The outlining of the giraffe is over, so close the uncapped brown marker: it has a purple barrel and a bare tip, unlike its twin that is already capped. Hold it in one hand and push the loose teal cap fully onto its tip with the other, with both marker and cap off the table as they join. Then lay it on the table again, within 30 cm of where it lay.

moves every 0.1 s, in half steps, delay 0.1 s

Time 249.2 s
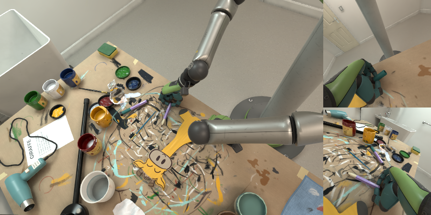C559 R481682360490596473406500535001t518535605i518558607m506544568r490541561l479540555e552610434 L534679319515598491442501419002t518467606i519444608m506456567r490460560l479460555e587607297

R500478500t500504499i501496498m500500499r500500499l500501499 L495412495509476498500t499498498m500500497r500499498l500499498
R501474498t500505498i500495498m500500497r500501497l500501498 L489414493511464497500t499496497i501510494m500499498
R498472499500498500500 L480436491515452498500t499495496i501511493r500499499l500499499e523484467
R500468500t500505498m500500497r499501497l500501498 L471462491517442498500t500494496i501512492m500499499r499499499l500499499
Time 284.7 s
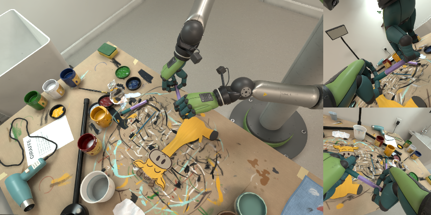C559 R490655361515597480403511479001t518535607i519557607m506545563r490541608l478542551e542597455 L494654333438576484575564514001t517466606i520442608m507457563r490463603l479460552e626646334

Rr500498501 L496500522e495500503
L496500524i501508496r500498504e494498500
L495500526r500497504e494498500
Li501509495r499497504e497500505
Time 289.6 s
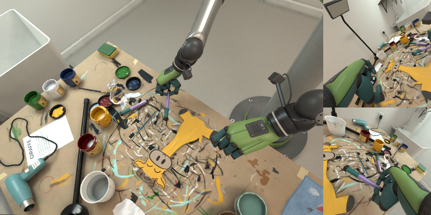C559 R481669364500598480400501506000t518536606i519558608m507545562r490543556l478542551e545603447 L525630292471595493594530518020t517478606i517428608m507457574r490460566l479461559e641617278

R500556500t502511494i502490494 L513490481502500494500
R502546501t502510495
R500532500t501506497i500494496m500501500
R500522500
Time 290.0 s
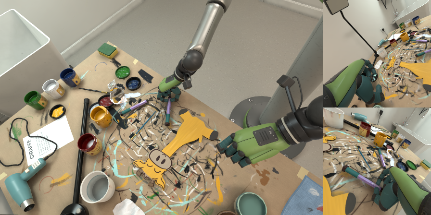C559 R480680364499598480400500507000t519536606i519557608m507545562r490543556l478542551e549607442 L528629289474597495595526519020t517478606i517428608m507457574r490460566l479461559e643611274

R500512500
Rt501507497i501494497
Rt501508496i501493496
Rt502510495i502491495
Rt501508496i501493496
Rt500503499i500497499
Rt500499500i500501500
Rt500498500
Rt500497501i500502500
Rt500497502i499503500
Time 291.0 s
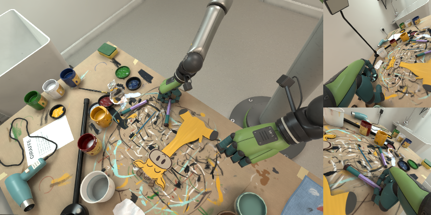C559 R480682364499598479400500507002t518535606i519558607m507545562r490543556l478542551e550608441 L528629289474597495595526519020t517478606i517428608m507457574r490460566l479461559e643612274

R500502500t500495499i499507500m500499502r500499501l500499501
Rt499491499i499510500m500499505r500499502l500500503
Rt499493500m500499506r500498506l500499504
Rt499496501m500500506r500499504l501498506
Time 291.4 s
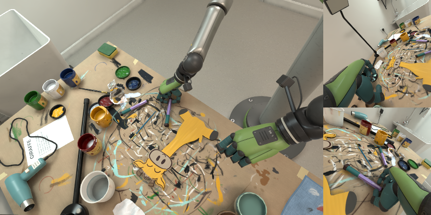C559 R481683364499598480400500507011t518529606i518565607m507545565r490542557l478542552e550609441 L528629289474597495595526519020t517478606i517428608m507457574r490460566l479461559e643612274

Rm500500506r501498504
Ri500500501m500499505r501498503l500499502
Rr500499503l500500502
Rm500500502
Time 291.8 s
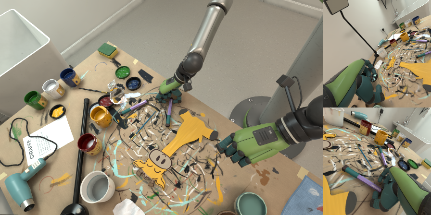C559 R480682364499598480400500507017t517525607i517570607m507544572r490540562l478540558e550609441 L528629289474597495595526519020t517478606i517428608m507457574r490460566l479461559e643612274

R500498500r500500502
R500488500r500501502
R500476500l501499501
R500460500
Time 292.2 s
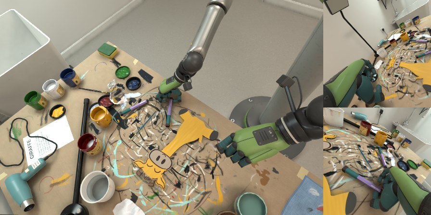C559 R480681364499598480400500507017t517525607i517569608m507544574r490540566l478540559e549608441 L528629289474597495595526519020t517478606i517428608m507457574r490460566l479461559e643612274

R501448502e482476522
R508434510502498501500
R516426519504496499500
R526428527506492500500 L500500500
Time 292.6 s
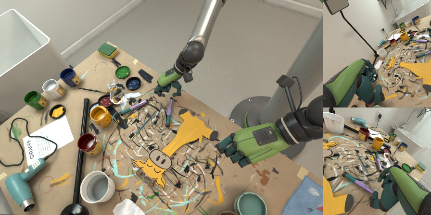C559 R482668365498598481400499506017t517525607i517569608m507544574r490540566l479539560e546604447 L528629289474597495595526519020t517478606i517428608m507457574r490460566l479461559e643612274

R530440535506490500500
R529454532506492500500
R523464524505494497500e491480535
R513482512e493484519
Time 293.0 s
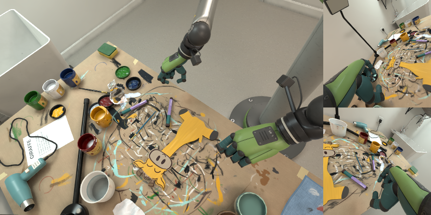C559 R488656372499599485400499500017t517525607i517569608m507544574r490540566l479539560e543600459 L528629289474597495595526519020t517478606i517428608m507457574r490460566l479461559e643612274

hold
R502500501502500501500
R500500500
hold
